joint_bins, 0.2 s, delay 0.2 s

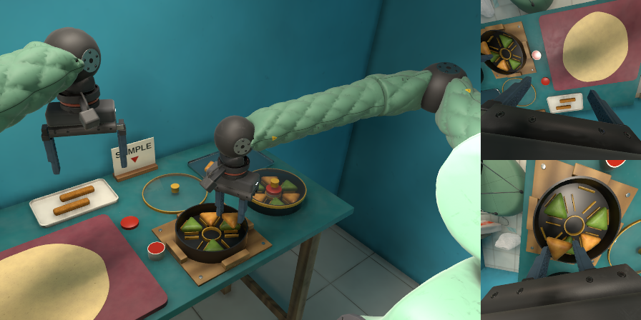R joints 103 14 -98 111 -81 81 -44, 589 161 78, 1 0 -100, 64 77 1, 44. L joints 145 74 -124 120 111 -99 43, 580 448 259, 0 0 -100, 0 100 0, 110. Torso joints 477. Camera -100 371 682, 81 -26 -53, -27 -96 6

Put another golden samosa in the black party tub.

127 128 127 129 127 127 129 97 128 128 128 128 128 128 128 255 128
